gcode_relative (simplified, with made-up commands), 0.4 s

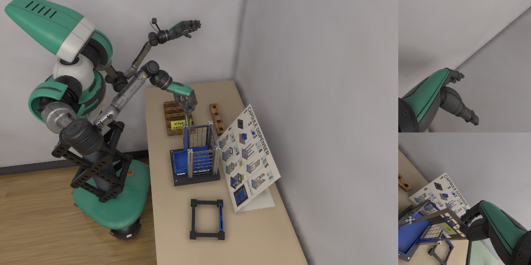R 534 -149 406, 22 -30 -93, 95 29 13, 0, tips 15 41 123, 23 53 125, 6 53 124, -10 43 56, -22 42 51. L 502 418 440, 94 -32 10, -30 -94 -17, 96, tips 15 12 123, 21 -106 124, 4 -106 125, -13 -107 122, -28 -104 102. Base. Camera 634 -971 1209, -4 66 -75, 100 9 3

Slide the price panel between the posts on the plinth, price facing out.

T1 G91 G1 X-0.5 Y0.7 Z-34.7 A0.0 B-0.2 C0.3 S0.0
